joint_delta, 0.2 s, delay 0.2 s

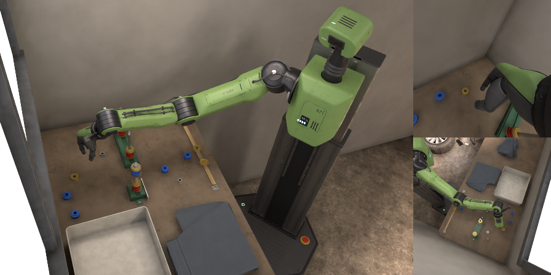R joints 48 42 53 -92 76, 549 -619 941, 17 7 -98, -21 -97 -11, 16, tips 15 25 124, 15 68 125, 6 44 74, -10 40 66. Torso joints 687. Base. Camera 1207 142 2109, -62 -29 -73, -53 84 11

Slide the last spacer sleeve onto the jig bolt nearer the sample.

R423549475503658499t500500500i499500500m500500500r500500500 B500500500
